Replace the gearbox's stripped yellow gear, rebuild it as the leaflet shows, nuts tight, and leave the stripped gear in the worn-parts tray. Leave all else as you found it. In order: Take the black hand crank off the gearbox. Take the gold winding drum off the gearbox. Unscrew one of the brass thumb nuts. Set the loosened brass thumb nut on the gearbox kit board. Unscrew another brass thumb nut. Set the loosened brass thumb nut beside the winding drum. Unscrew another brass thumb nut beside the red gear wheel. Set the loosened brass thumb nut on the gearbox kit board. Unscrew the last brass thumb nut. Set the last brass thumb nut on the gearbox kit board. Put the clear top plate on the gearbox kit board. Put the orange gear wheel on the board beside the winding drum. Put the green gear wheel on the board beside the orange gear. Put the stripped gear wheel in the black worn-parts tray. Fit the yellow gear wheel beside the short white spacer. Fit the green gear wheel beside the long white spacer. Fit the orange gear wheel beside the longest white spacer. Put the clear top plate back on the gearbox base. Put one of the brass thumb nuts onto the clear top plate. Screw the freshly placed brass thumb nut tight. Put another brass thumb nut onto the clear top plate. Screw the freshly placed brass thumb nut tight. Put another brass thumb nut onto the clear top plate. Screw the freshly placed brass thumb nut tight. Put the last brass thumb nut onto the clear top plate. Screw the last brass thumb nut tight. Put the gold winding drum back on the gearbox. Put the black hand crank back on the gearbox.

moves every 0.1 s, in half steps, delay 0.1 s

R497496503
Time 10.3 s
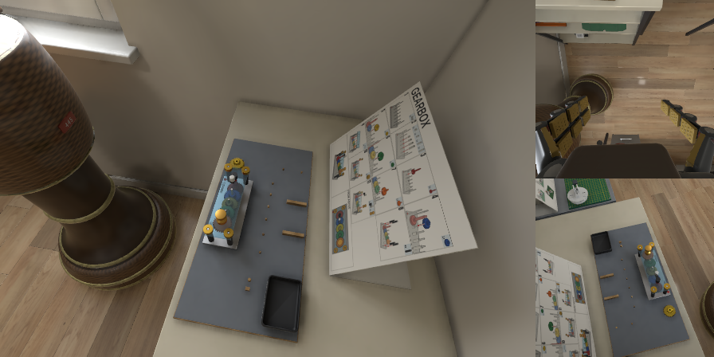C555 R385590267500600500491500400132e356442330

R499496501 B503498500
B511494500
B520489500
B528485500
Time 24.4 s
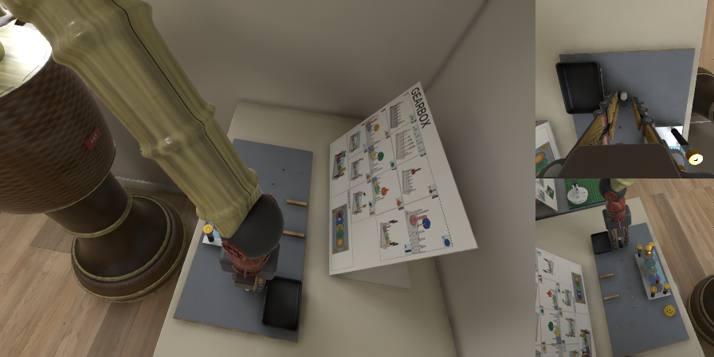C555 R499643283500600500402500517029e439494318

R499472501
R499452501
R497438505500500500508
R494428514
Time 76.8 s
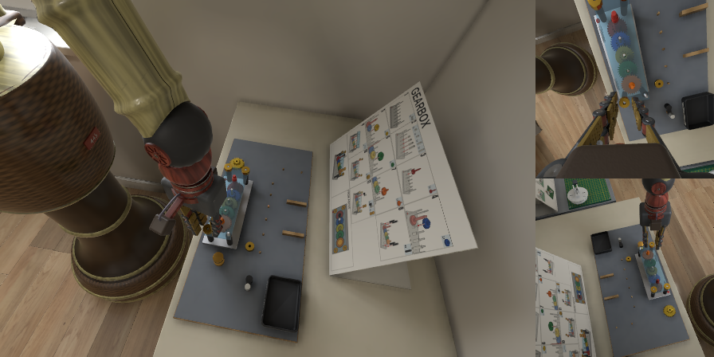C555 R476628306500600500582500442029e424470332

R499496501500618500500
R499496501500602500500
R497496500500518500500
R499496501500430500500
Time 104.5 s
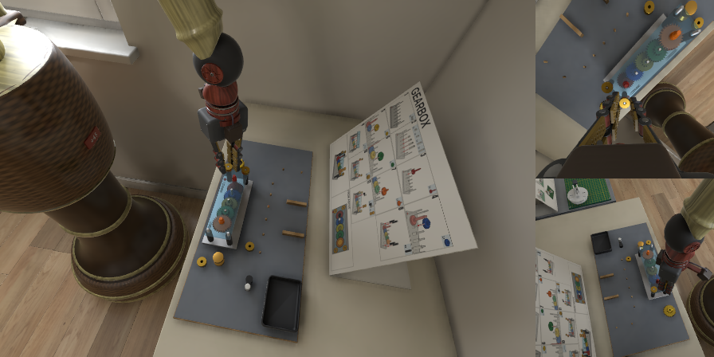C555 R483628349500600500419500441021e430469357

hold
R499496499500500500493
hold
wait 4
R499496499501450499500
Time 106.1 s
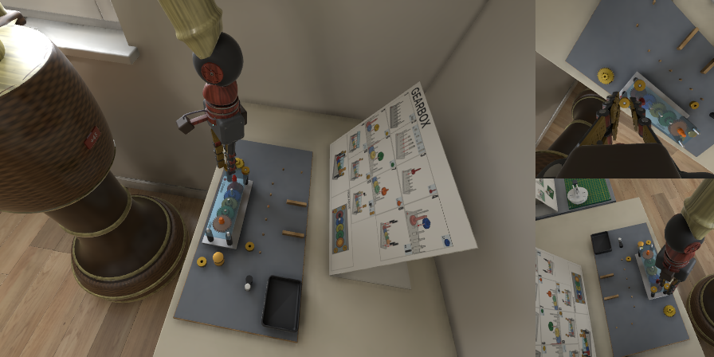C555 R483628349500600500569500428020e430469357

R497496497500382500500
R497496497499380499500
R497496497500380500500
R497496497500382500500
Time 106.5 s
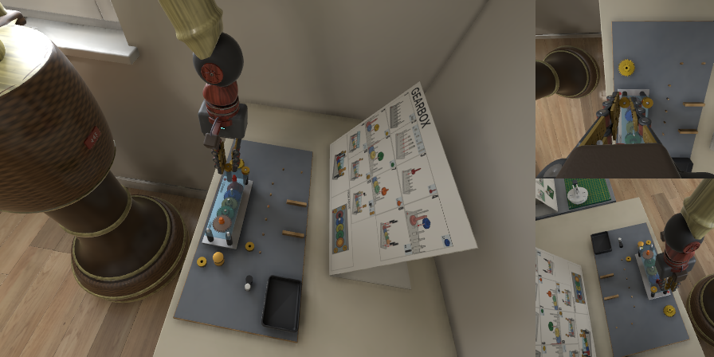C555 R483628349500600500600500509020e430469357

R497496497501382499514
R497496497501382499508
R497496497500398500500
R497496497500480500500
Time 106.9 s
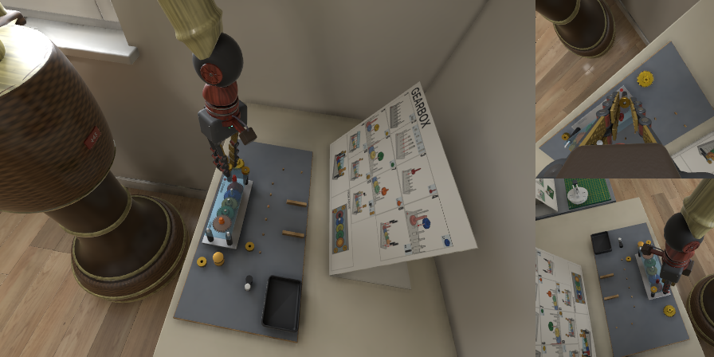C555 R483628349500600500559500581025e430469357

R497498500500570500500
R497498500499610499500
R497498500497618500500
R499496499499620501500
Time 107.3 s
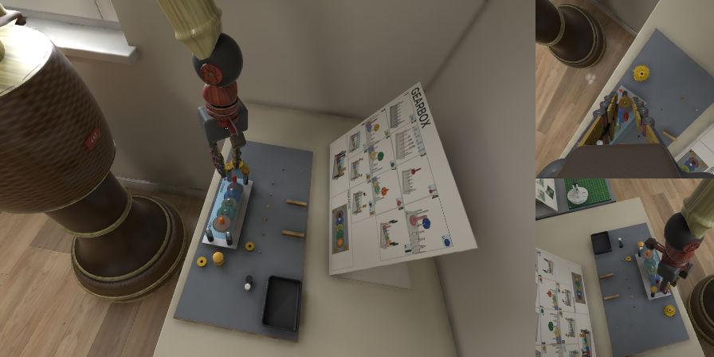C555 R483628349500600500597500526028e430468357

R499496499500618500500
R499498499500618500500
R497498500500618500500
R497496500500618500500
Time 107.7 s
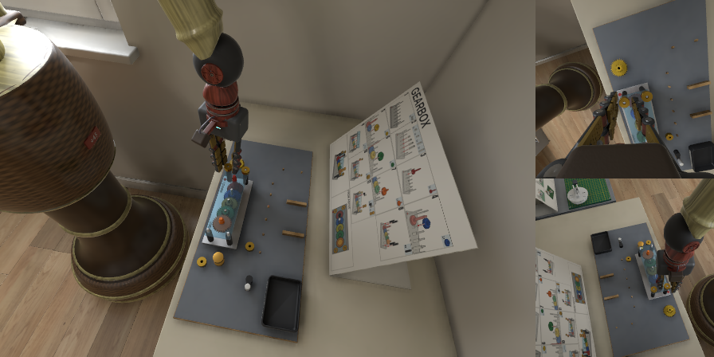C555 R484628349500600500581500441028e430469357

R497496500500618500500
R499496499499618501500
R499498499499618501500
R499498499499618499500
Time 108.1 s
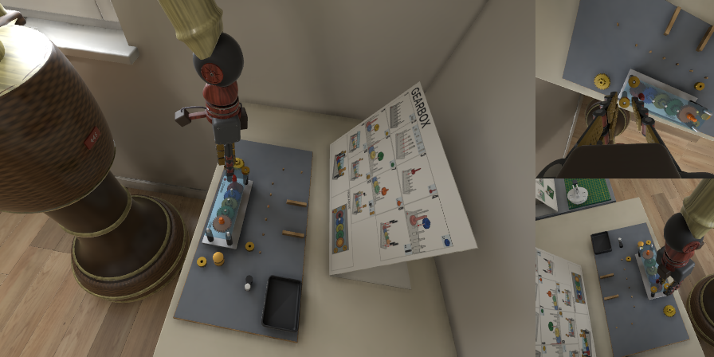C555 R484628349500600500504500400028e430469357

R497496500499618499489
R497496500500620500500
R497496500500602500500
R497498497500518500500
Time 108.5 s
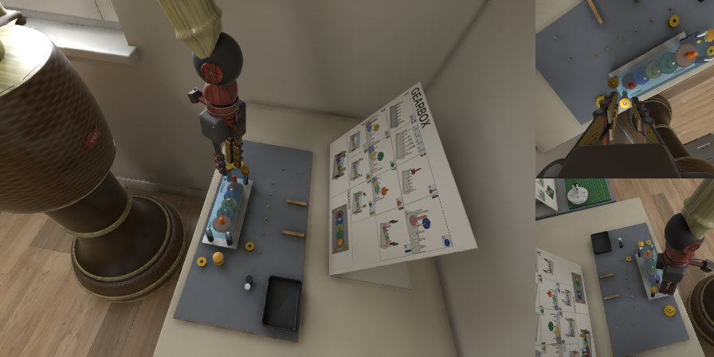C555 R483628349500600500428500431026e430469357

R499496499500430500500
R499498499501390499500
R499498499501382499500
R499496499500382500496
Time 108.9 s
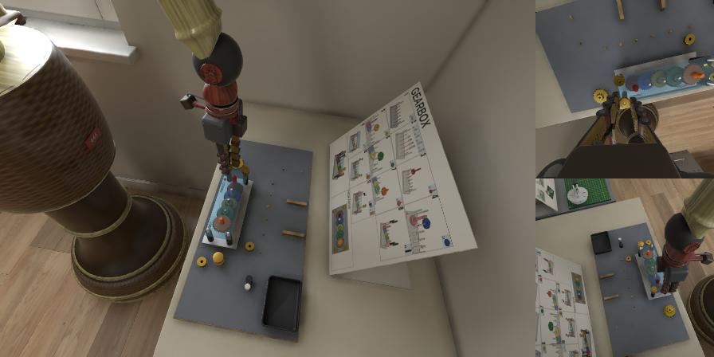C555 R483628349500600500487500401021e430468357

R499496499500380500500
R499496499500380500500
R499496499500382500500
R499496499500382500500
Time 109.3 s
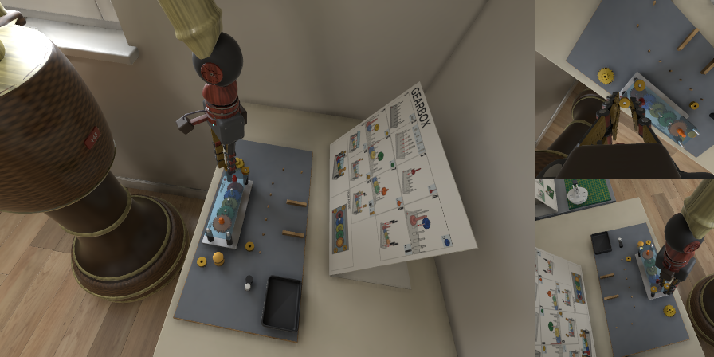C555 R483628349500600500570500428020e430468357

R497496497500382500500
R497496497501382501500
R497496497501382501500
R497496497501382499500
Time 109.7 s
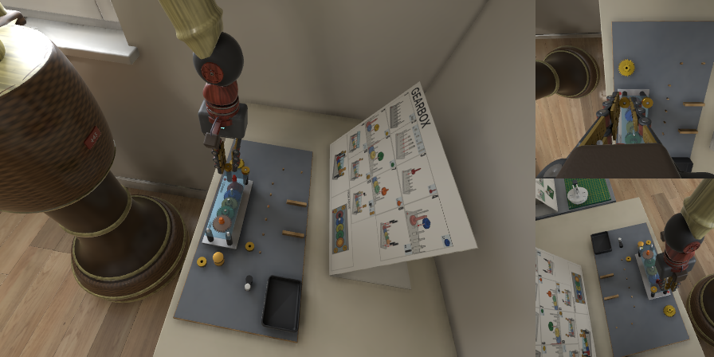C555 R483628349499600500600501509020e430469357

R497496497501382499514
R497496497500382500508
R497496497499398499500
R497496497499480499500
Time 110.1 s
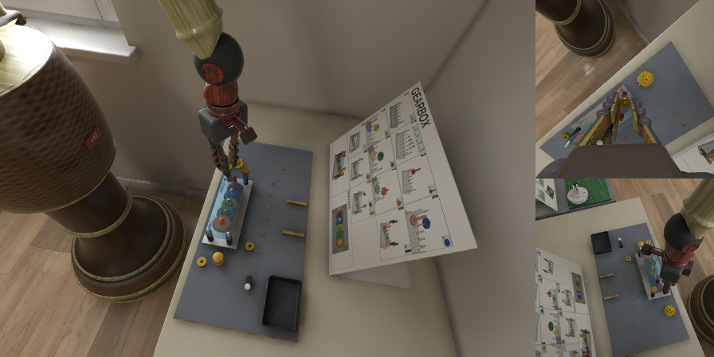C555 R483628349500600500559500581020e430468357

R499496496500568500500
R499498499500610500500
R497498500500620500500
R497498500499620501500
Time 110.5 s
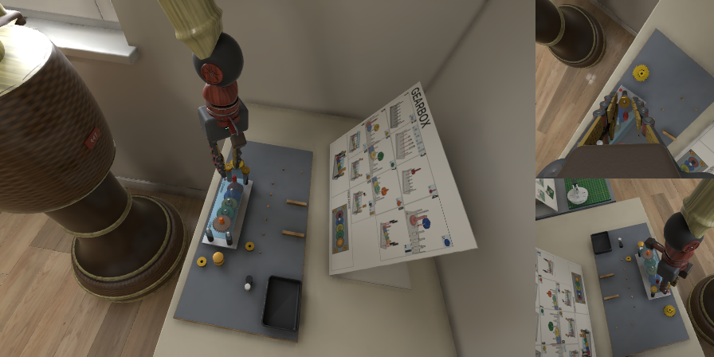C555 R483628349500600500597500526028e430468357

R499496499499618501500
R497496500499618499500
R497496500499618499500
R497498500500618500500
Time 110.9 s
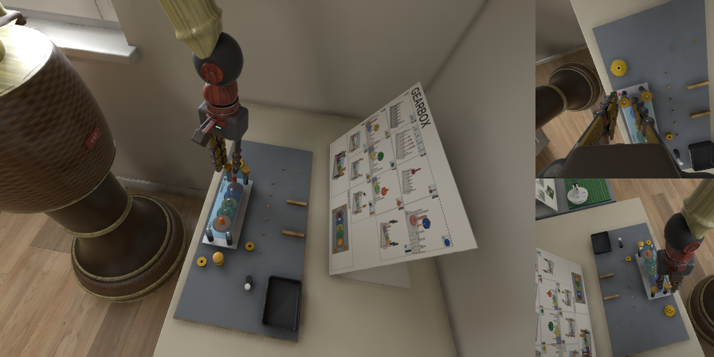C555 R483628349500600500581500441029e430468357

R499498499500618500500
R499498499500618500500
R499496499500618500500
R497496500500618500500
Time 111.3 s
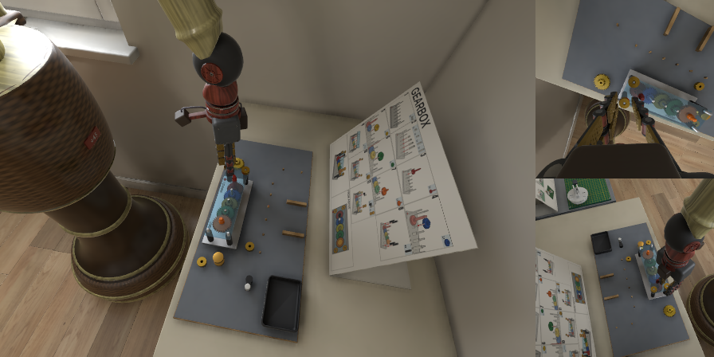C555 R484628349500600500504500400028e430468357

R496496498500618500489
R497496500500618500500
R499496499500610500500
R499498499500570500500
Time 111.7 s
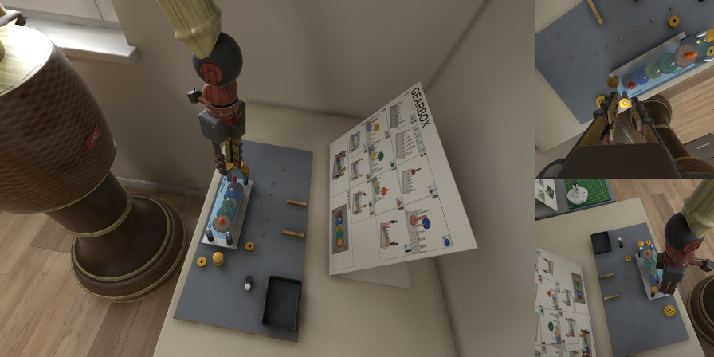C555 R483628349500600500426500432022e430468357

hold
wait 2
R499498499500500500496
hold
hold
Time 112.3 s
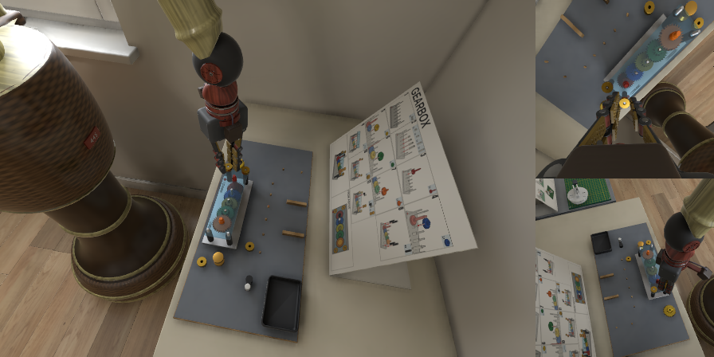C555 R483628349500600500419500441021e430468357

R499498499500450500500
R499498499500400500500
R499498499500384500500
R497498500501382499500
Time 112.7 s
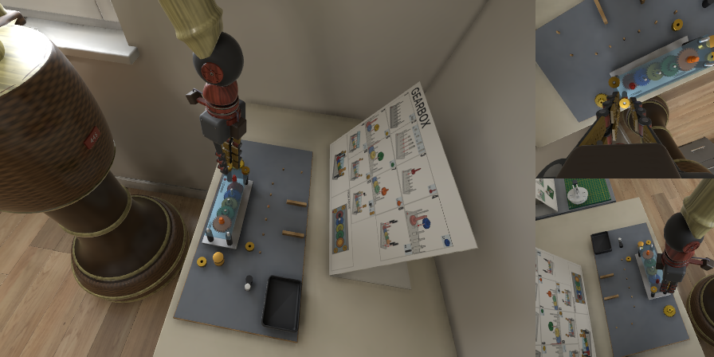C555 R483628349500600500466500406021e430468357

R497498500501382499500
R497498500500382500500
R499498499500382500500
R497498497500382500500
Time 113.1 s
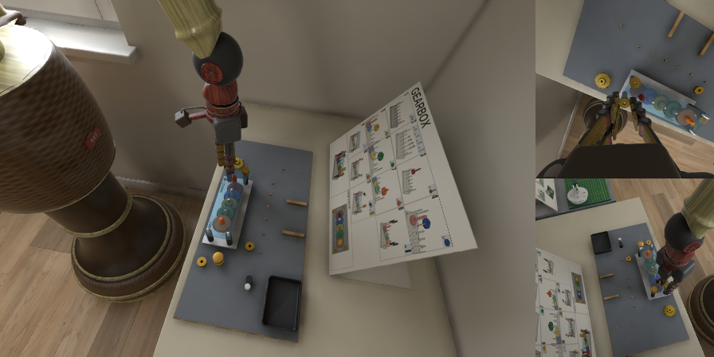C555 R483628349500600500552500414021e430468357

R497498497500382500500
R497498497500380500500
R497498497500380500500
R497498497500382500500
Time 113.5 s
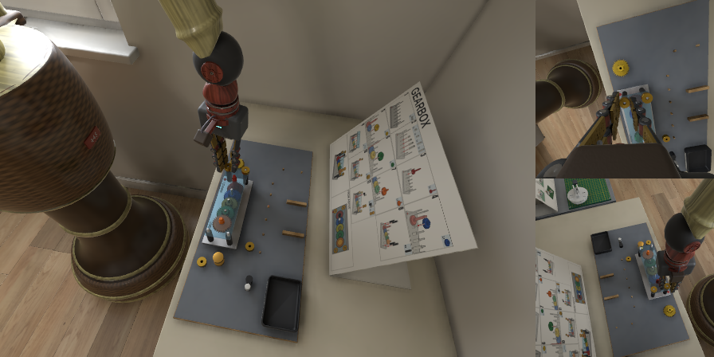C555 R483628349500600500599500487021e430468357

R497498497500382500500
R497498497500382500514
R499498496501382499508
R499498496501398499500
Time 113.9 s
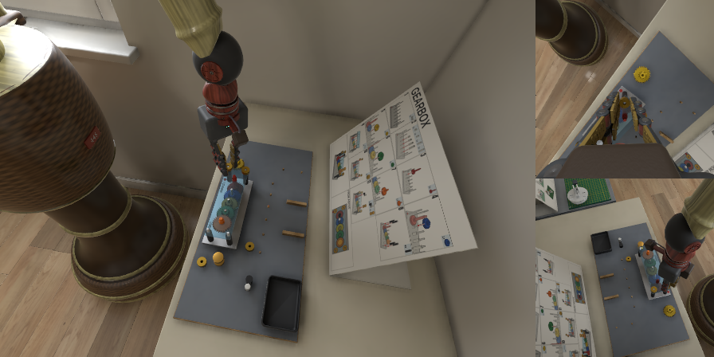C555 R483628349500600500572500569021e430468357

R499498496500480500500
R497496500499570501500
R499496501500612500500
R497496500499618499500
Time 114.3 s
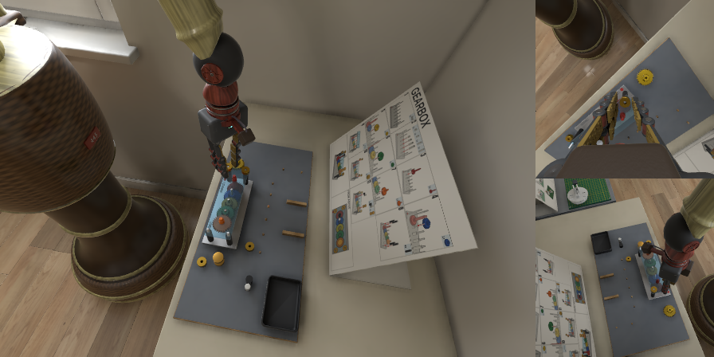C555 R483628349500600500589500546029e430468357

R496496498499618501500
R499496499500618500500
R500498500500618500500
R499498499500618500500
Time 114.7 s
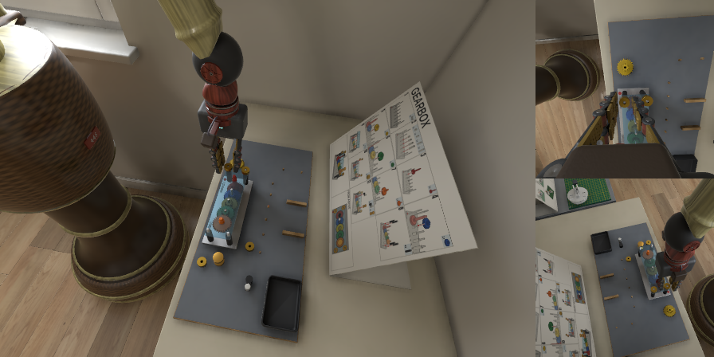C555 R483628349500600500592500460029e430468357

R499496499499618501500
R497496500499618501500
R497496500499618499500
R497498500499620499500
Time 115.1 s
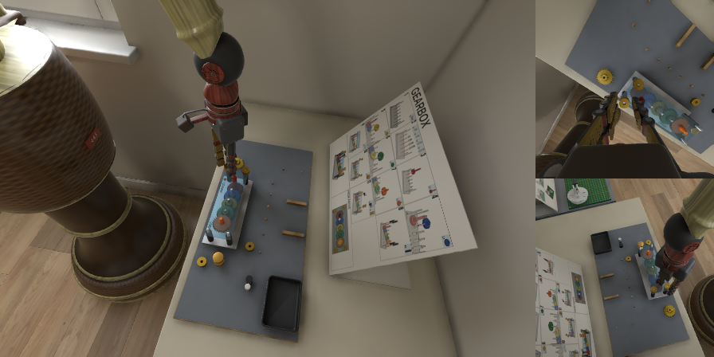C555 R483628349500600500527500404029e430468357

R499496499500620500500
R499496499500618500489
R499496499500618500500
R497498500500602500500
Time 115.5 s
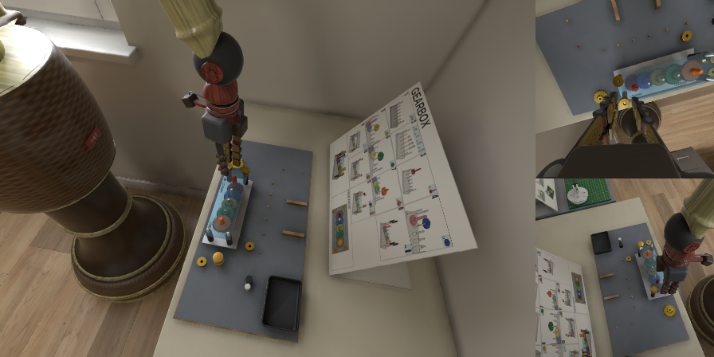C555 R483628349500600500441500419029e430468357

R496498498500518500500
R496496498500430500500
R499496499500390500500
R499496499501382499500
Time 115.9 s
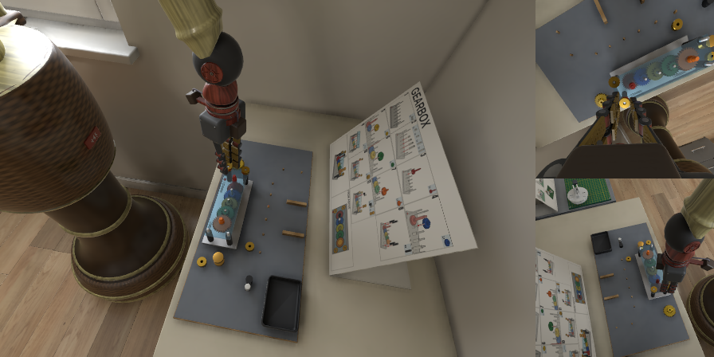C555 R483628349500600500466500406021e430468357

R499496499501382499500
R499496499500382500496
R499496499500380500500
R499496499500382500500
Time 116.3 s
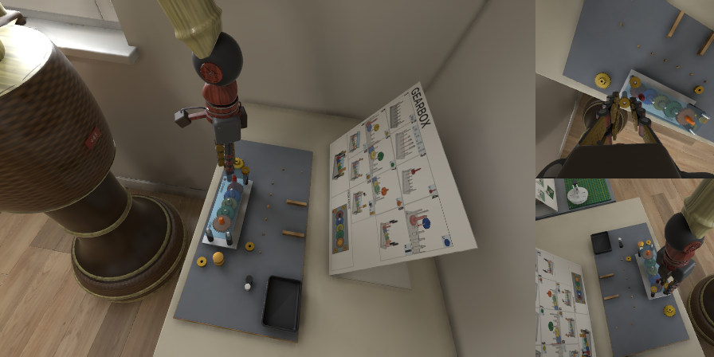C555 R483628349500600500552500415020e430468357

R499496499500382500500
R499496499500382500500
R499496499501382501500
R497496497501382501500
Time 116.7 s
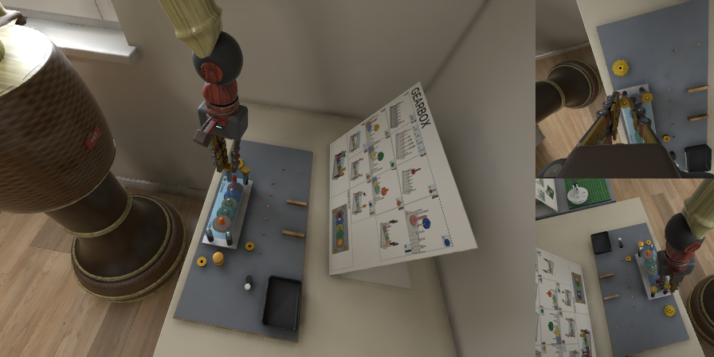C555 R483628349500600500599500487020e430468357

R497496497501382499500
R497496497501382499514
R497496497500380500508
R497496497500396500500
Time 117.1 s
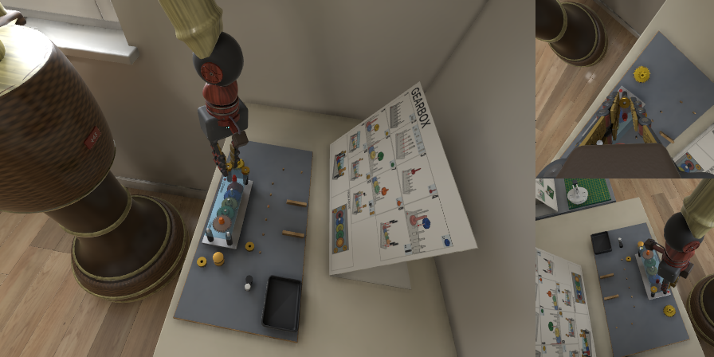C555 R483628349499600500572500569020e430468357

R497496497500480500500
R499496499499570499500
R497498500499612499500
R497498500500618500500
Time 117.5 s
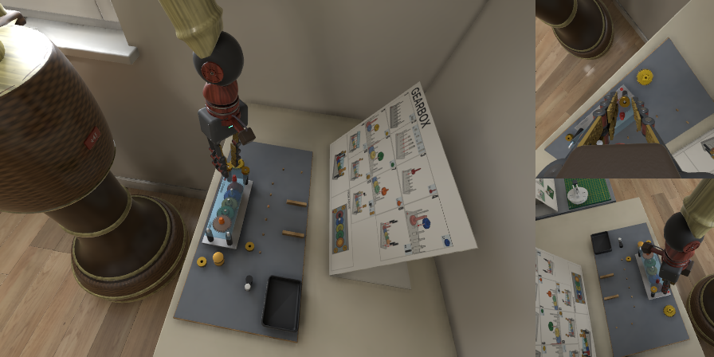C555 R483628349500600500588500547028e430468357

R499498499500618500500
R499496499500620500500
R497496500500618500500
R497496500499618501500
